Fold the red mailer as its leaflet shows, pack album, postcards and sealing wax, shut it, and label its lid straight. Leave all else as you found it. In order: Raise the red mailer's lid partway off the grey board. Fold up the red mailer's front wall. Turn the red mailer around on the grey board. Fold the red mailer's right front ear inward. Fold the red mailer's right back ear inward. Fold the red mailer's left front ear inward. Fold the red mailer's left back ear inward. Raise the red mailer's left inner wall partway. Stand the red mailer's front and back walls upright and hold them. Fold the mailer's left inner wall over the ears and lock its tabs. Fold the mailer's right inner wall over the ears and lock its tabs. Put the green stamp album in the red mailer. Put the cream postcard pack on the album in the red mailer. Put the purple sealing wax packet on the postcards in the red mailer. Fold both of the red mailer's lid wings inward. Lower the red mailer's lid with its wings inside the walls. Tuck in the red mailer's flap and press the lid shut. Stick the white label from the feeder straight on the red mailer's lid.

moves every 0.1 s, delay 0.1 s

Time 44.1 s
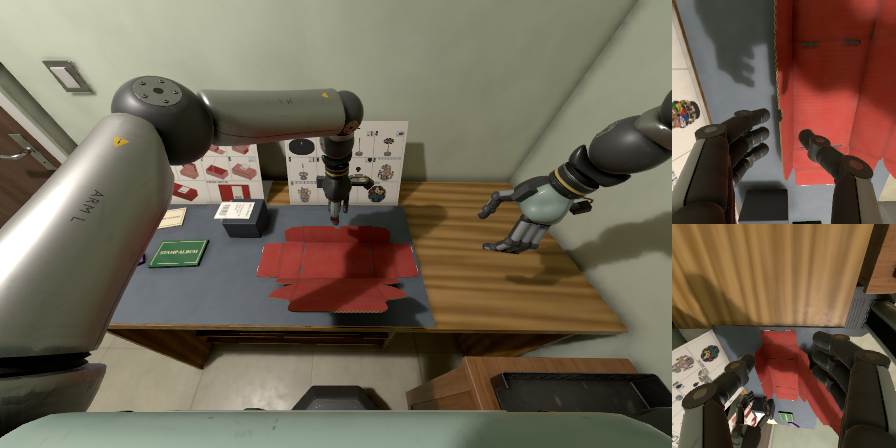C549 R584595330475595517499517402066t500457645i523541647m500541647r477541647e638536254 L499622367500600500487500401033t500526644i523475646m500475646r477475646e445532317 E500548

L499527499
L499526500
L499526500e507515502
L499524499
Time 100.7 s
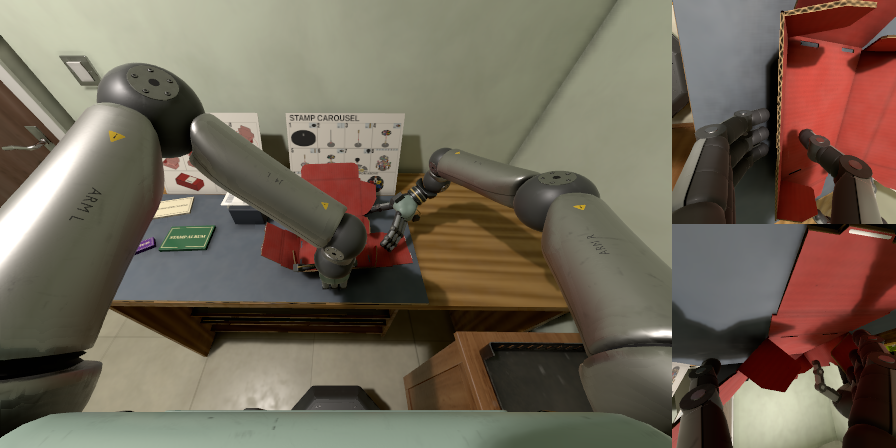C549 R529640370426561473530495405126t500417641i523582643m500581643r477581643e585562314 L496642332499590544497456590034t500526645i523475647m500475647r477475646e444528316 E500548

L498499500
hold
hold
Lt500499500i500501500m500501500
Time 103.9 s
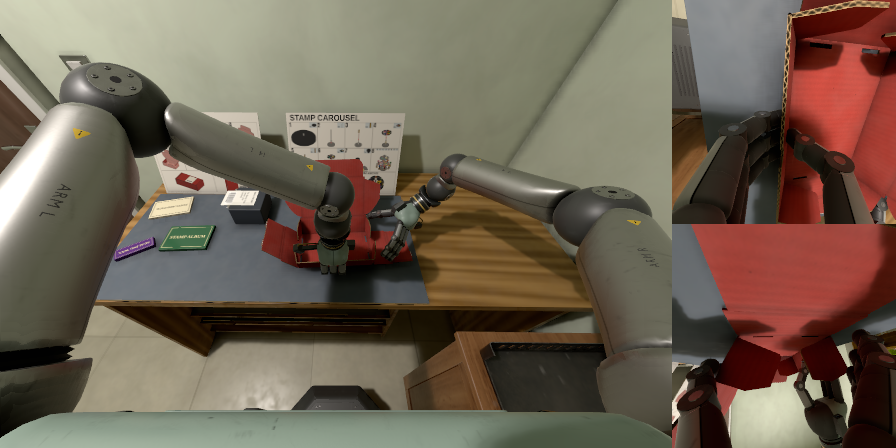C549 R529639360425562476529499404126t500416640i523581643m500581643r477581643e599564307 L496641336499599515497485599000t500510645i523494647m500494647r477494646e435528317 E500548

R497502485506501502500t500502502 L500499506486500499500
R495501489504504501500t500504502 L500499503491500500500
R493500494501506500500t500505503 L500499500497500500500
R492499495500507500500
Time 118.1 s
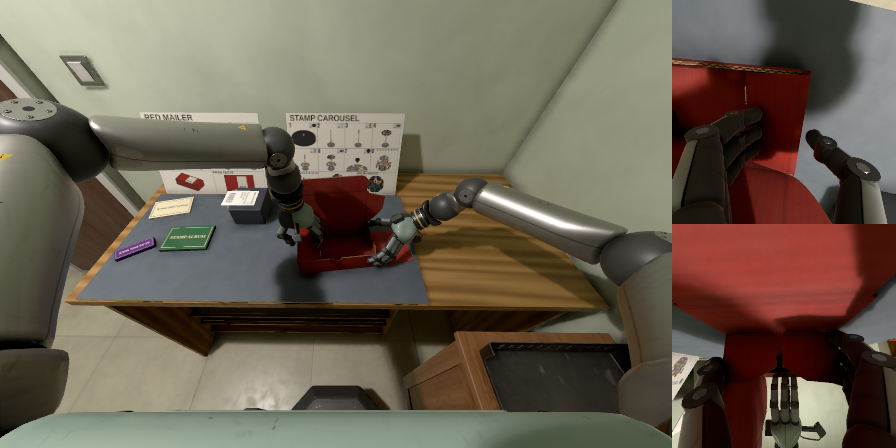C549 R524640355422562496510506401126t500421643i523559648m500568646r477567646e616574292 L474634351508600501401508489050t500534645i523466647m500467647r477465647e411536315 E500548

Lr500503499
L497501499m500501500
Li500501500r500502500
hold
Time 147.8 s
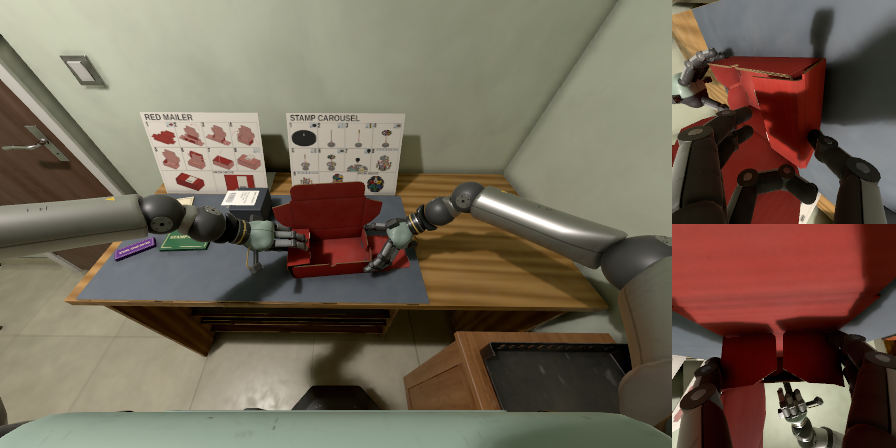C549 R520641350422562494511505401126t500420643i523559647m500569647r477578643e617575291 L467631345564571529424564513062t500537646i523456648m500456648r477521597e365548280 E500548

Lt500482496
Lt500485496
Lt500493498
Lt500503500
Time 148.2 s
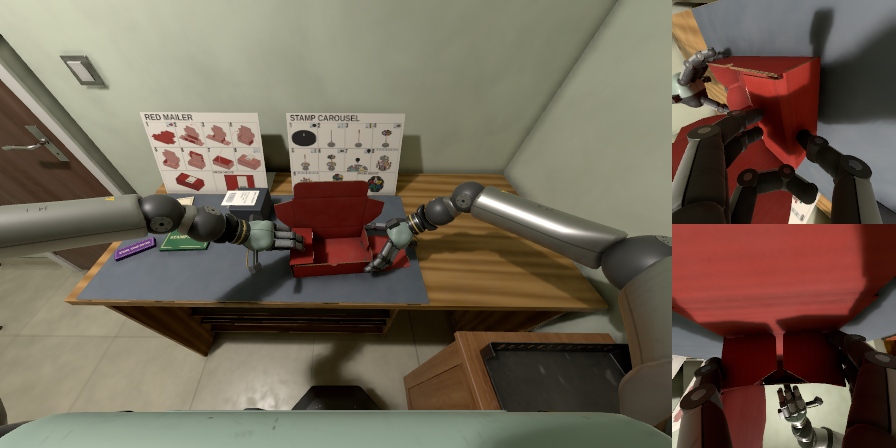C549 R520641350422562494511505401126t500420643i523559647m500569647r477578643e617575291 L466631345564571530424563513036t500522643i523468647m500468647r477521597e365548280 E500548

Lt500514503
Lt500522503
Lt500526502
hold
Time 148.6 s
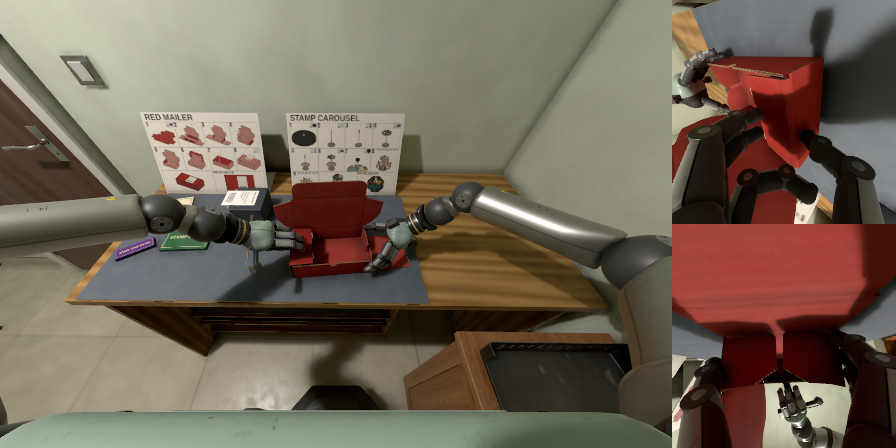C549 R520640350422562494512505401126t500420643i523559647m500569647r477578643e617575291 L467631345564571529424564513045t500532645i523468647m500469647r477521597e365548281 E500548

Lt500499500
L502500500498499504500t500488499
L505502501496497512500t500485499
L508502502495495517500
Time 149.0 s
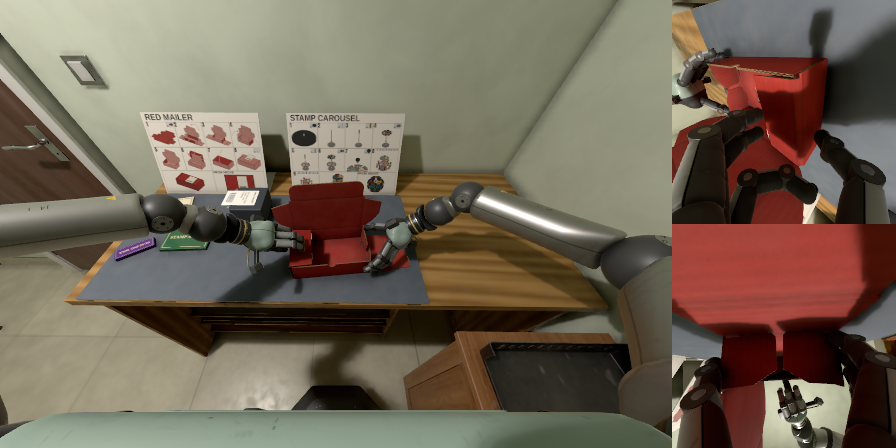C549 R520641350422562494511505401126t500420643i523559647m500569647r477578643e617575291 L467631345564571529424563513058t500545646i523468647m500469647r477521597e366548282 E500548

L509503501495494519500
L508504501495494520500t500493499
Ri500483501m500492501r500499501 L507504501495495520500t500490499e549474538
L506505502496495520500t500488499
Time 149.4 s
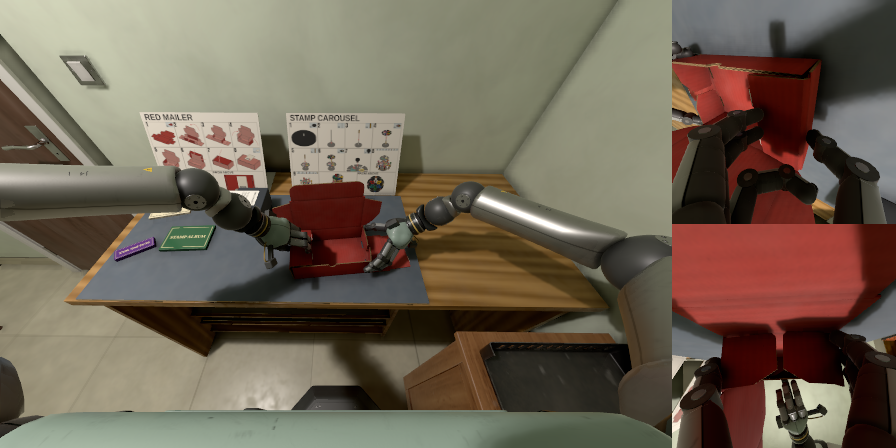C549 R520641350422562494512505401126t500420643i523559647m500569647r477578643e617575291 L469633346538588527408539502047t500534645i523468647m500469647r477521597e380539296 E500548

L505506501497495520500t500487498i500501499
L503508500497495519500t500488498i500502499
L498509500497495518500t500492498
L494510499497496517500t500496499i500503500
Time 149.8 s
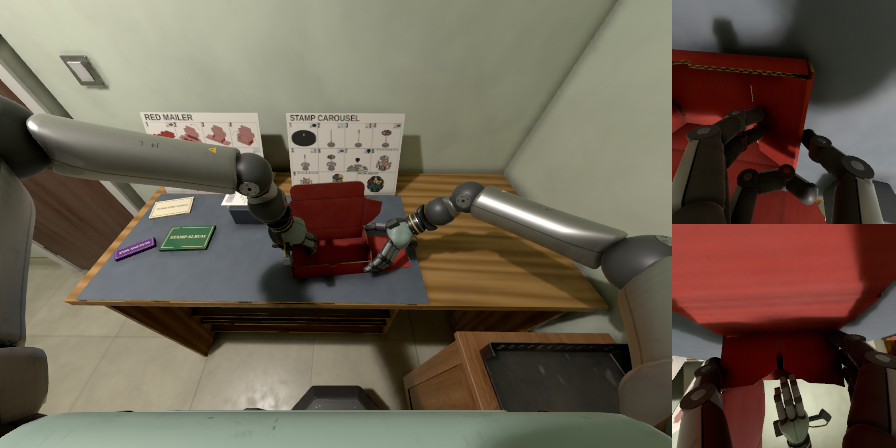C549 R520641350422562494511505401126t500420643i523559647m500569646r477577644e617575291 L470636347508597524401510493040t500527645i523469646m500469647r477521597e402530309 E500548

L492510499497496517500t500503501
L493508499498497513500t500510502i500499501
L496503499499498507500t500509501
Lt500505500i500497501
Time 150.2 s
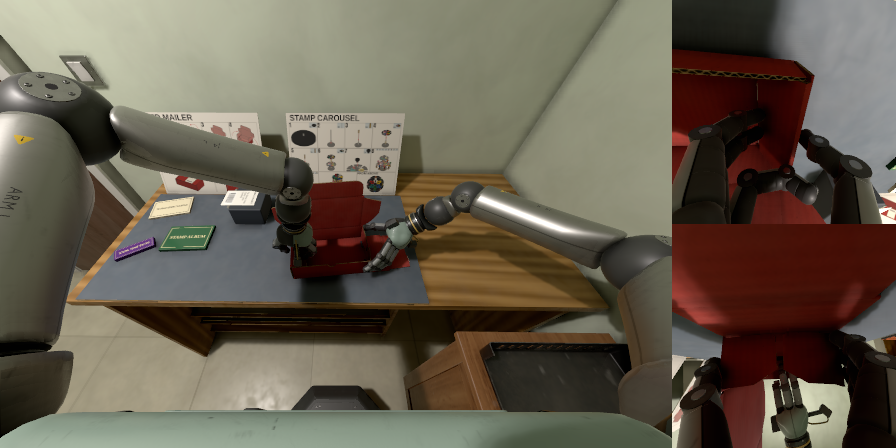C549 R520641350422562494511505401126t500420642i523559647m500569646r477577644e616575291 L467640347484597520402487488040t500526645i523470646m500469647r477521597e418530315 E500548

L498500499500500500500i500497501
Li500498501
Li500501500
Li500503500
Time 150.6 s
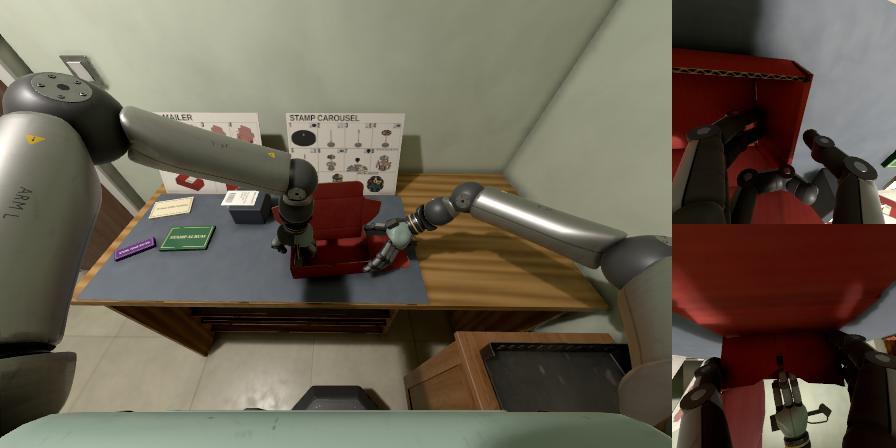C549 R520641350422562494511505401126t500420642i523559647m500569646r477577644e616575291 L467640347483597519402485487045t500531645i523466647m500469647r477521597e420530315 E500548

Li500506499
L499500498i500508498
Li500508497
L498500499i500508497
Li500506498
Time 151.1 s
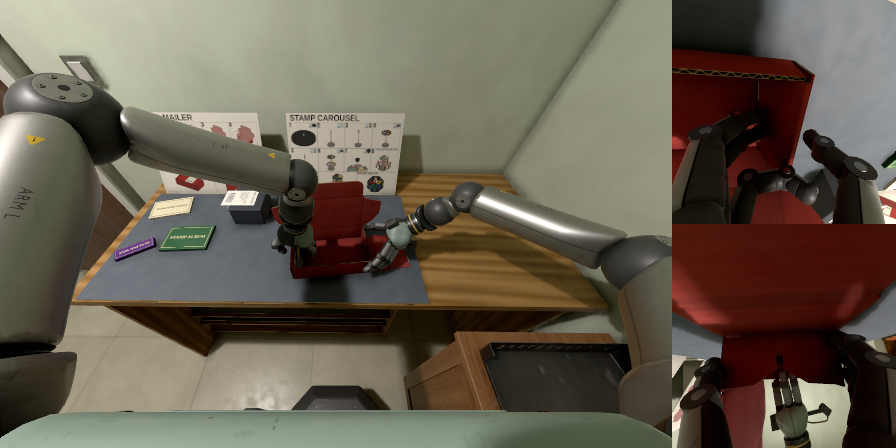C549 R520641350422562494511505401126t500420642i523559647m500569646r477577644e616575291 L467640347483597519402485487045t500531645i523471646m500469647r477521597e420530315 E500548

Li500503500
Li500499502r500501500
L498499496500500499500i500497502
L498499494500499498500i500496502
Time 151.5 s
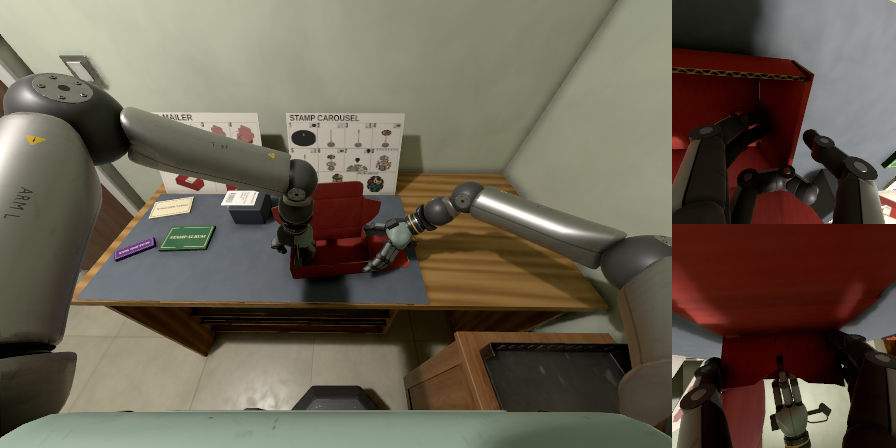C549 R520641350422562494511505401126t500420642i523559647m500569646r477577644e616575291 L466640347483597519402485487045t500531645i523471646m500469647r477522597e420530315 E500548

Li500495502
Li500496501
Li500498500
Li500502498
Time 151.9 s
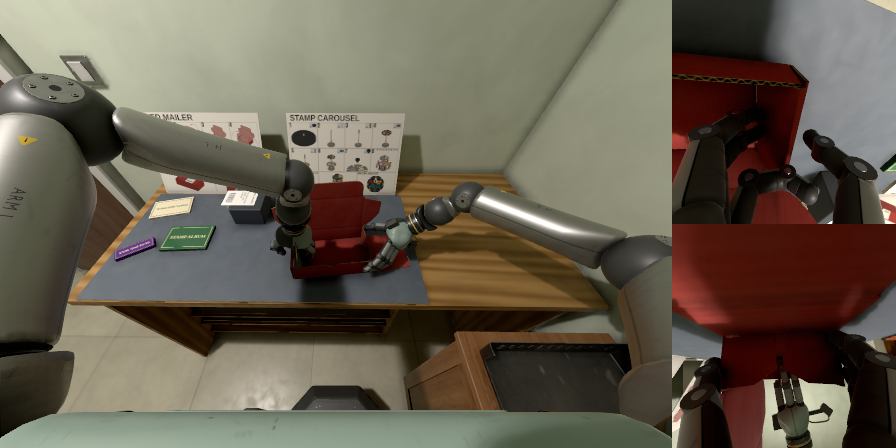C549 R520641350422562494512505401126t500420642i523559647m500569646r477577644e616575291 L466640346484597519402487486045t500531645i523465648m500469647r477522597e418530315 E500548

Li500504498
Lt500485500i500514498m500499500
Li500509499m500508500r500499500
Lt500484500i500509501m500511500
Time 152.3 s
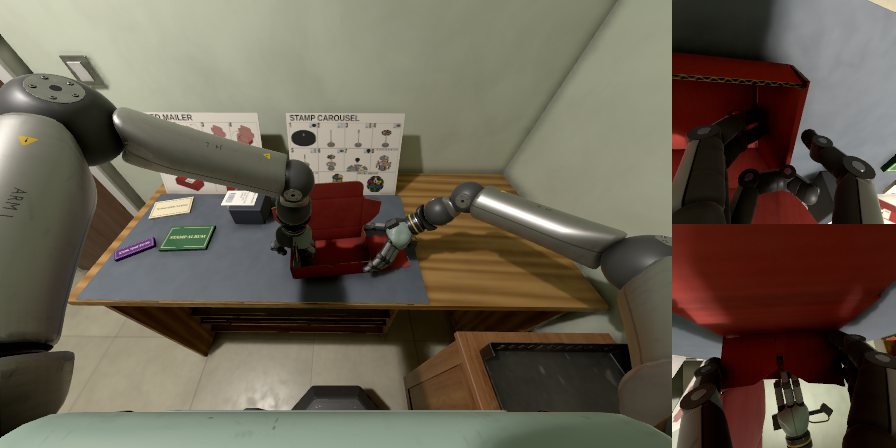C549 R520641350422562494512505401126t500420642i523559647m500569646r477577644e616575291 L466640346484597519402487487040t500526645i523470647m500469647r477522597e418530315 E500548

Lt500484498i500512498m500512499
Lt500487498i500513498m500512498
Lt500488498m500514497
Lt500484496m500514496r500500501
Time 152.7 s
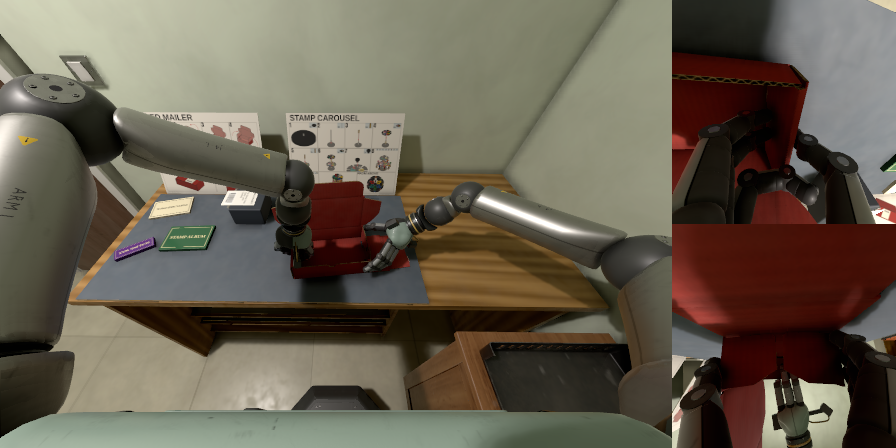C549 R520641350422562494511505401126t500420642i523559647m500569646r477577644e616575291 L466640346484597519402486486014t500512645i523480646m500480646r477521597e418530315 E500548

Lt500482494i500506498m500514495
Lt500480492i500506498m500514494
Lt500480490i500507498m500515494
hold
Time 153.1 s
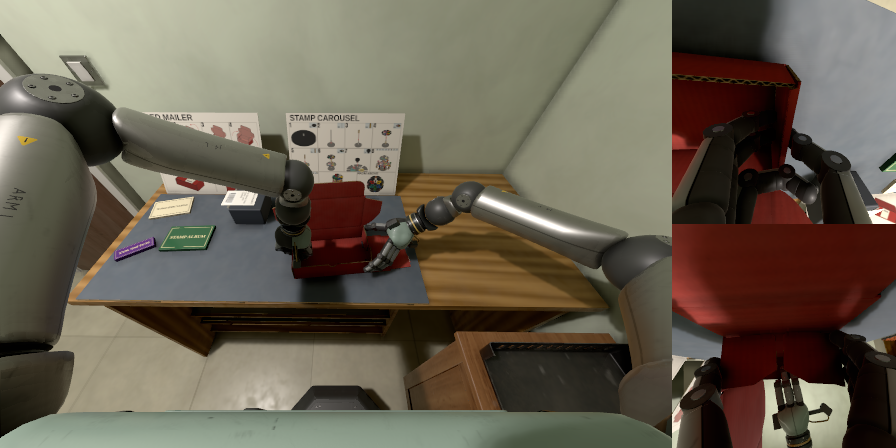C549 R520641350422562494511505401126t500420642i523559646m500569646r477577644e617575291 L466640346484597519402486486004t500506645i523484645m500484645r477522598e418530315 E500548

hold
Lt500500498
L502500499t500500499m500511496
L502503499501500498500e501499500
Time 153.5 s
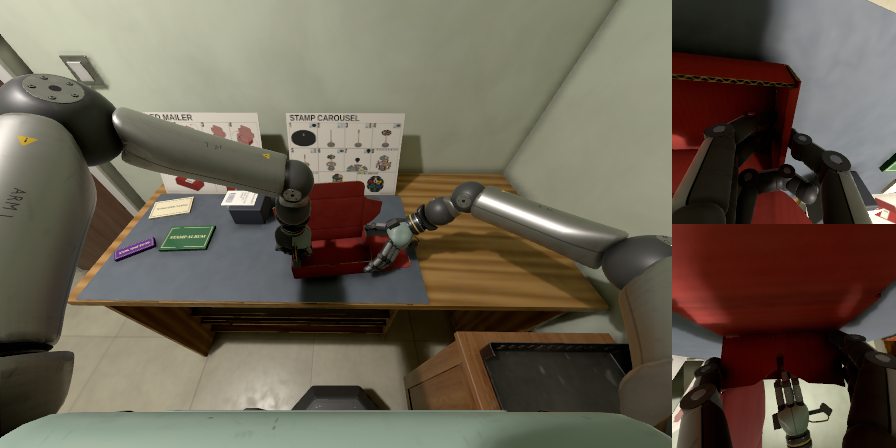C549 R520641350422562494511505401126t500420642i523559647m500569646r477577644e617575291 L466640346484597519402486486005t500508645i523485645m500486645r477522598e418530315 E500548

L500505499t500495498i500503499m500507497r500500499e498502500
L499506498500501498500i500503499m500505498e494504500
L499507498500501497500i500504499r500499501
L499508498500501497500t500495498i500505499r500499504
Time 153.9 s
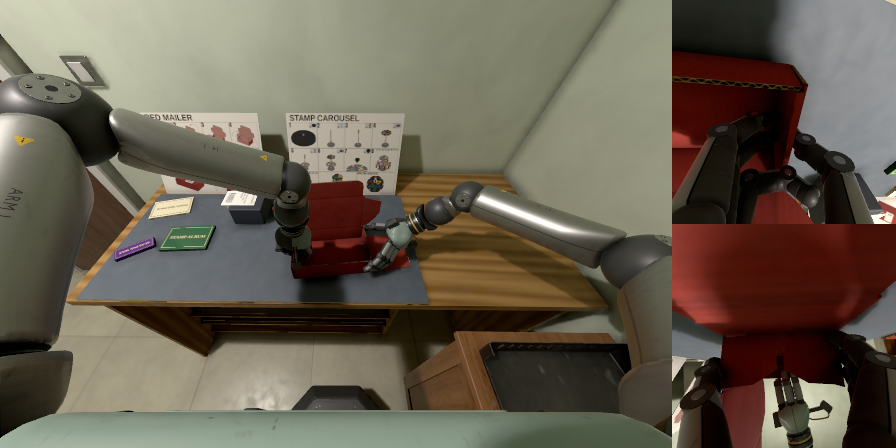C549 R520641350422562494511504401126t500420642i523559646m500569646r477577644e616575291 L466641346487597520401489487005t500511645i523488644m500488644r477522595e417530315 E500548

L499509497
L499508497t500496498m500505498r500499504
Lt500497498m500507497
Lt500497498m500507497r500498505
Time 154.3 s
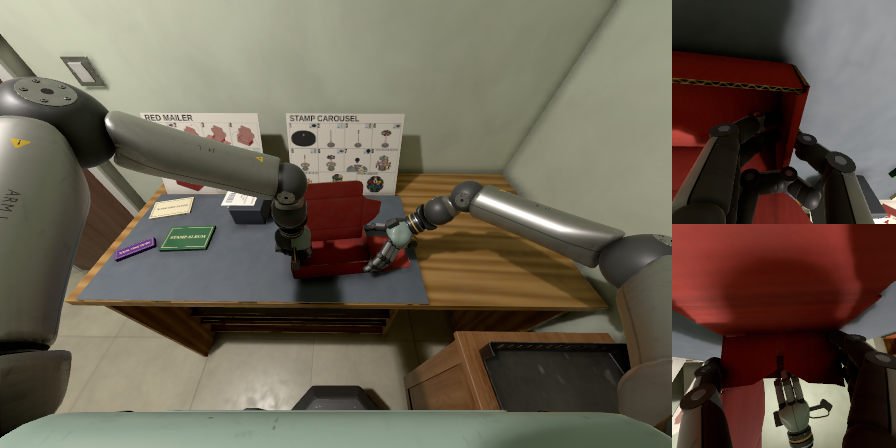C549 R520641350422562493511503401126t500420642i523559646m500569646r477577644e616575292 L466642346489597521401491487005t500513646i523490644m500490643r477523594e415531315 E500548

Lt500497499m500508497
L497508497t500497499
L497510497t500498499m500508497
L497511497
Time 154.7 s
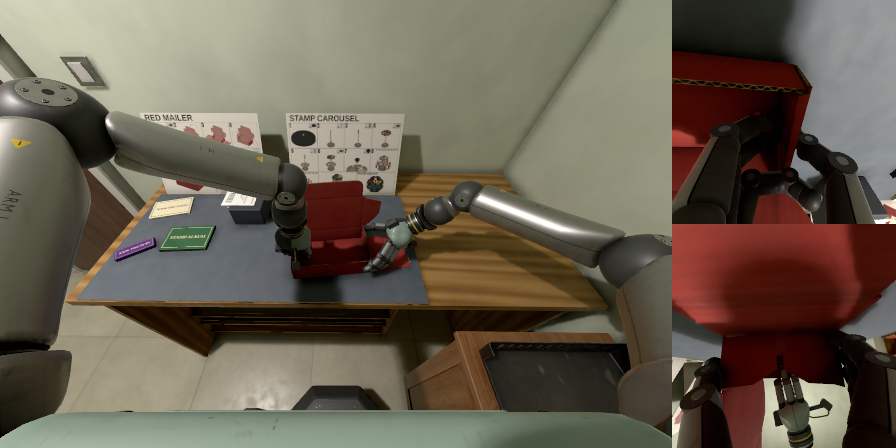C549 R520641350422562493511503401126t500420642i523559646m500569646r477577644e616575292 L467642346489597521401492487005t500514646i523491644m500491643r477523592e415531315 E500548

L497513497
Li500503499m500507497r500497506
L496512496t500497499i500505498m500507497r500497506
Lt500498499i500507498m500508497
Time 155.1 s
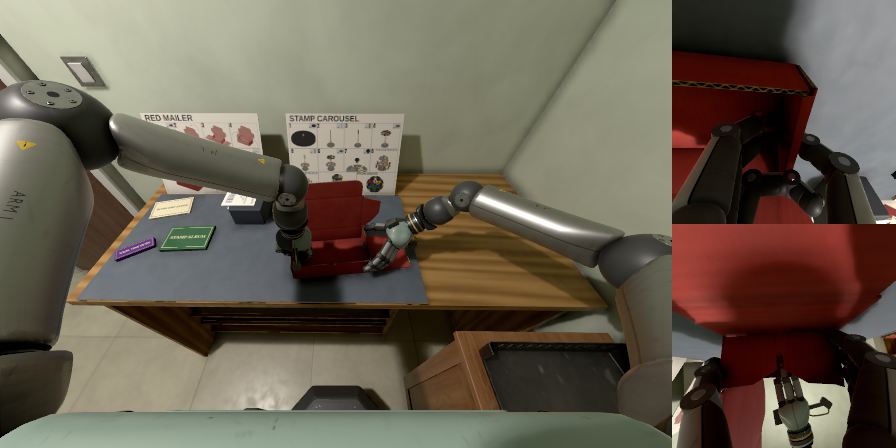C549 R520641350422562493511503401126t500419642i523559646m500569646r477577644e615575292 L467643347489597522401492487004t500516646i523492643m500493642r477523589e415532315 E500548

Li500507497r500498506
Lt500498499m500506498r500498506
Lt500498499r500498506
L494511496
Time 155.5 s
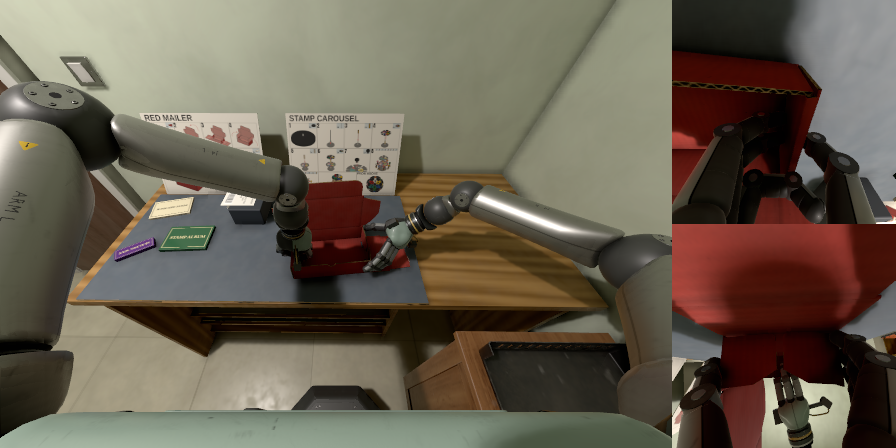C549 R520641350422562493511503401126t500420642i523559646m500569646r477577644e615575292 L467643347489597521401492487005t500518646i523495642m500495641r477523586e415532315 E500548

L493512496
L493513495
L493513495
L493513495
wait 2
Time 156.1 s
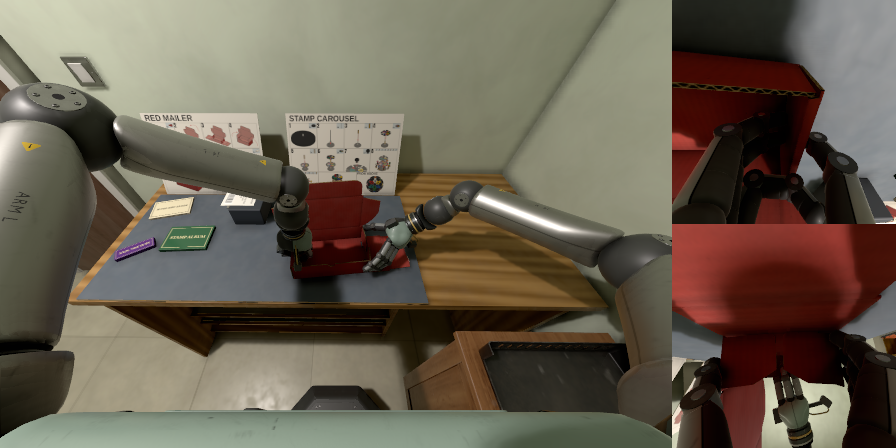C549 R519641350422562493511503401126t500419642i523559646m500569646r477577644e615575292 L467644347489597522401491487005t500518645i523496642m500496641r477523584e415533316 E500548

L493510495t500498499r500496511
L493506495
L494503496t500499499
L495500496498499501500r500497511
L496497497t500500499r500497511
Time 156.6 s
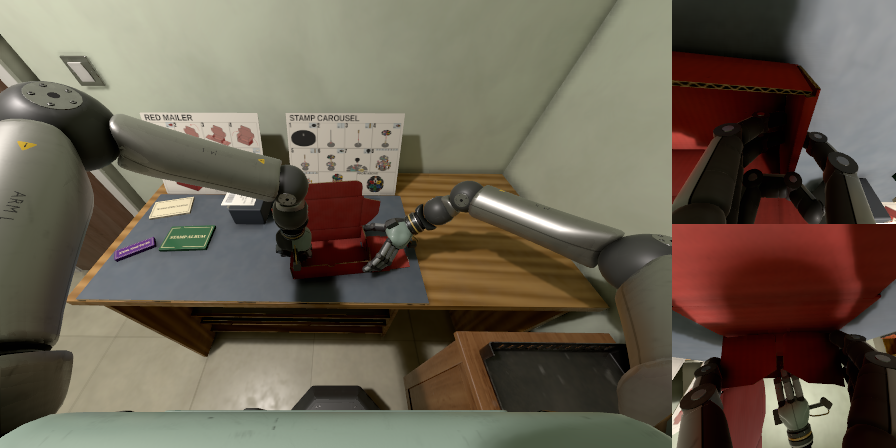C549 R520641350422562493511503401126t500420642i523559646m500569646r477577644e616575292 L467643346489597520401491487006t500518645i523495643m500494642r477522586e415532315 E500548

L497496498r500496511
L497497498
hold
Lr500500506
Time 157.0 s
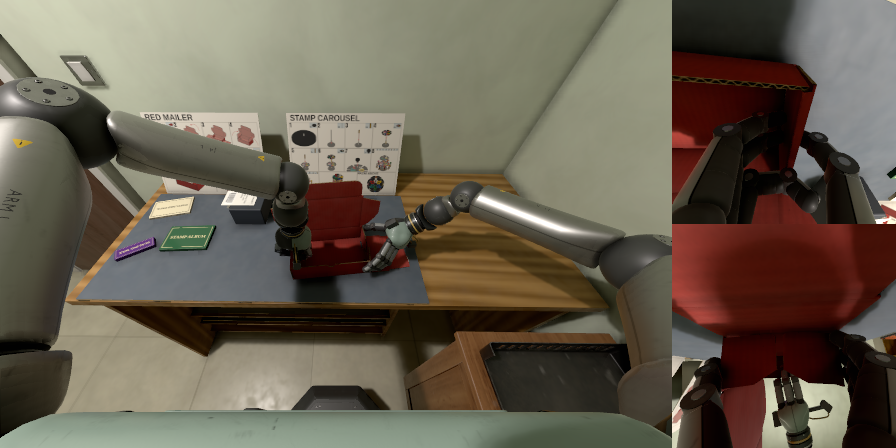C549 R519640350422562494512504401126t500420642i523559646m500569646r477577644e616575291 L467642346488597520401491487007t500519645i523494643m500494642r477521592e416531315 E500548

hold
Lt500507500i500490501m500491501
Lt500512500i500493499m500493499r500500506
Lt500499500i500493499m500493499r500499507
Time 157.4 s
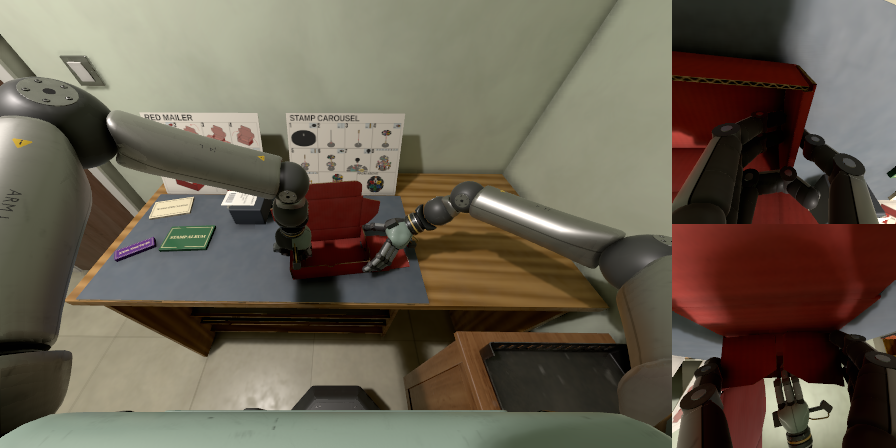C549 R519640350422562494512504401126t500420642i523559646m500569646r477577644e616575291 L467641346488597520401490487013t500522646i523491643m500491642r477522595e416531315 E500548

Lt500496499i500493498m500493498r500499507
Li500493499m500491500r500498508
Li500491500m500489502
L499502498i500488502m500492502r500497507
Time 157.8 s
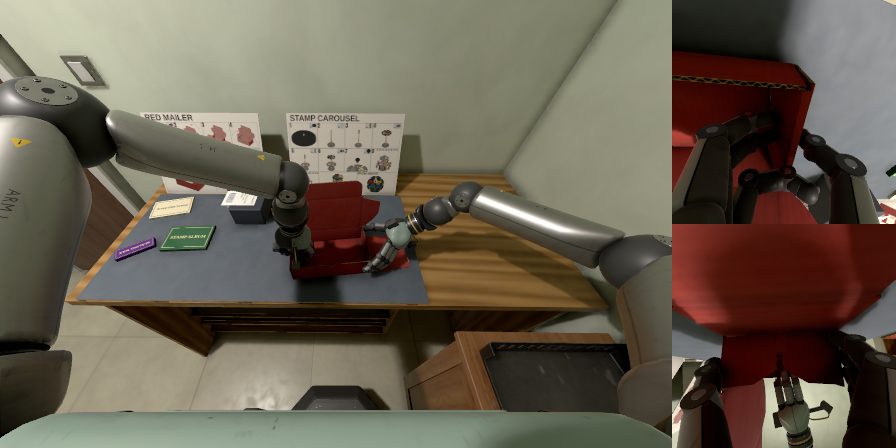C549 R520641350422562493511504401126t500420642i523559646m500569646r477577644e616575292 L466641346488597520401490487021t500521645i523482641m500482641r477523598e416531315 E500548

Li500485503r500496505
Li500494503m500499501r500495504
Li500502501r500495502
Li500506500r500496502
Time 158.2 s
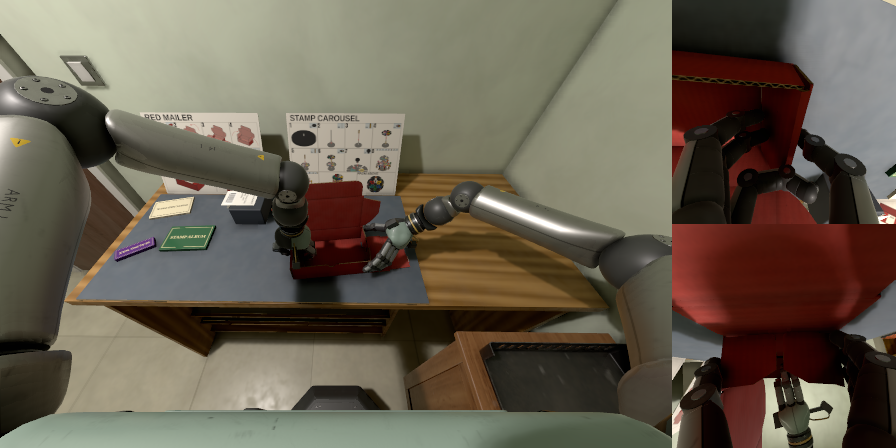C549 R520641350422562493511504401126t500420643i523559646m500569646r477577644e616575292 L466641346488597520401490487027t500520645i523470645m500476643r477521598e416531315 E500548

Li500505499r500497502
Lm500501500r500499503
Li500505499r500500504
L499501498500500501500i500506499r500501504
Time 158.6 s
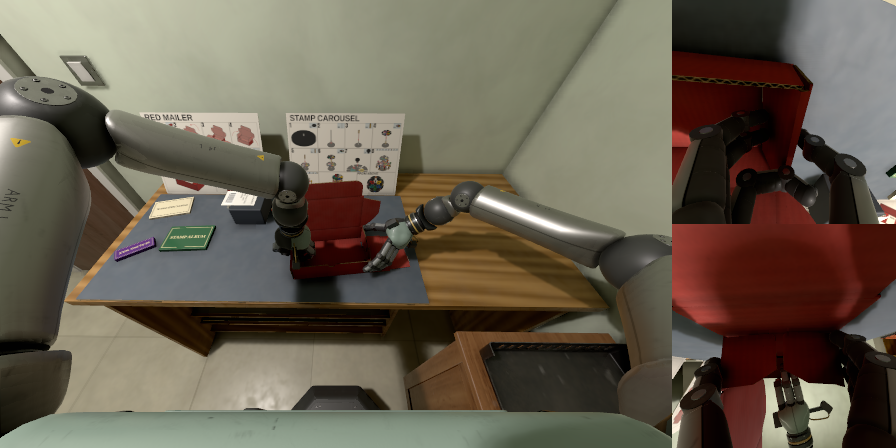C549 R520641350422562493511504401126t500420643i523559646m500569646r477577644e616575291 L466641346488597520401490487026t500520645i523474644m500476644r477520596e416531315 E500548

L499498498499500505500i500507499r500502504
L499495499499499507500i500507499r500502504
L499496499499499505500
Li500503499r500500499
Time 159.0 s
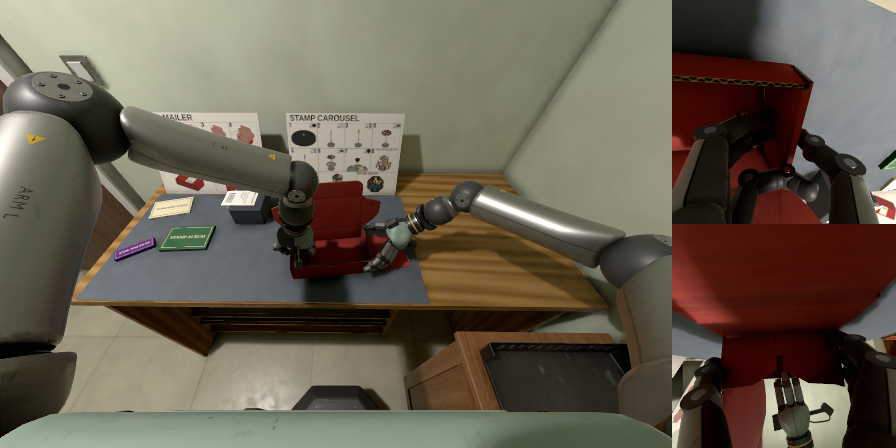C549 R520640350422562494512505401126t500420642i523559646m500569646r477577644e616575291 L466640346482597519402485486026t500520645i523478644m500477644r477522600e420530315 E500548

Li500500499r500499497
Li500497499
Li500495500
Li500495500
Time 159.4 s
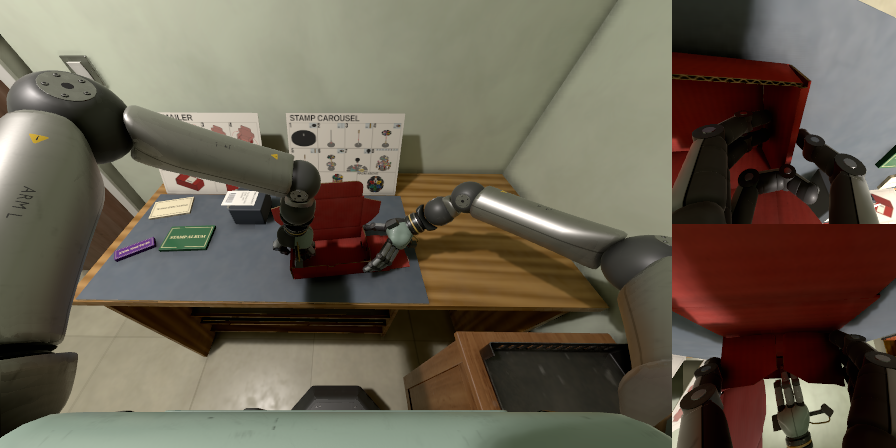C549 R520641350422562494512505401126t500420642i523559646m500569646r477577644e617575291 L466640345481596518402483486026t500520645i523477643m500477644r477522598e421530315 E500548

Li500496501
Li500499501m500499500
Li500502500
Rt500507503i500490501m500495501 Li500503500m500499499
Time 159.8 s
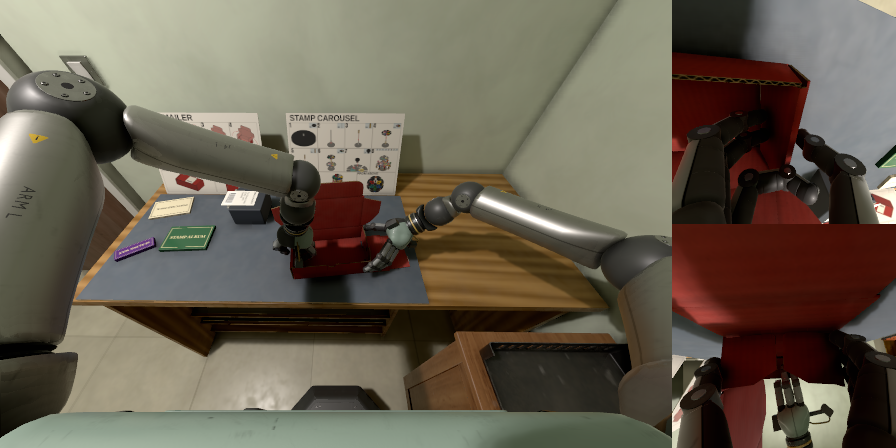C549 R520641350422562494511505401126t500420642i523559646m500569646r477577644e616575291 L466640345481596518402483486026t500520645i523473644m500476644r477522597e421530315 E500548

Rt500501501i500498500m500499500 Li500503500m500500499
Rt500499500i500501500m500501500r500501500 Li500504500
Rr500501499 Li500506499
Rt500500499i500502500m500501500r500502499 Li500507499m500500501
Rt500500499i500502500 Li500507499
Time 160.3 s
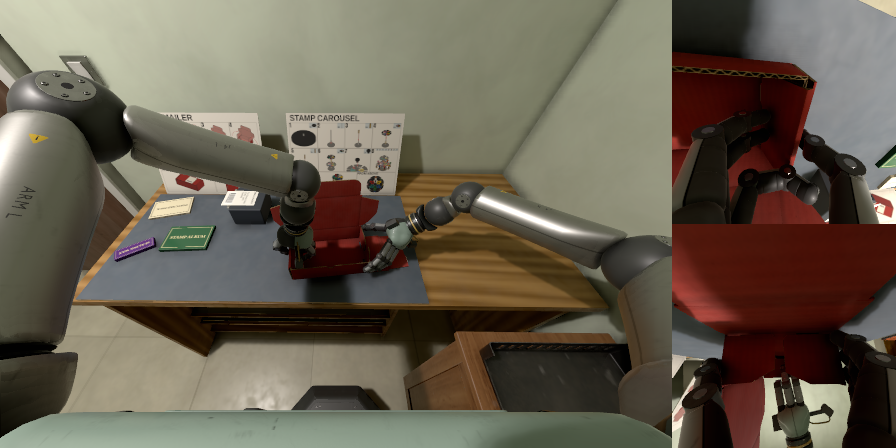C549 R520641350422562494511505401126t500417642i523559646m500571645r477577644e616575291 L466640345481596518402483486026t500520645i523477644m500476643r477522597e421530315 E500548

Rt500496497i500505500m500503500r500505497 Lt500499500i500505499
Rt500497498i500508500m500506500r500506497 Lt500498500i500503499
Rt500499499i500509500m500507499 Lt500497500i500499499
Rt500502501i500511500m500504500r500502499 Lt500496500i500496499
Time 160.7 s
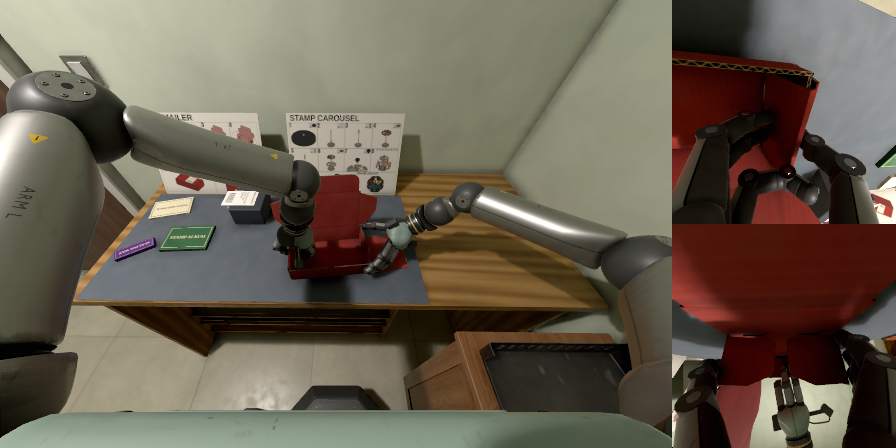C549 R520641350422562494511505401126t500415640i523566647m500577645r477582641e616575291 L466640345481596518402483486027t500520645i523480644m500476644r477522597e421530315 E500548

Rt500503502i500510498m500500499 Lt500495500i500494500
Rt500504502m500498500 Li500493500
Rt500504502r500499501
Rt500506503i500501500r500499500
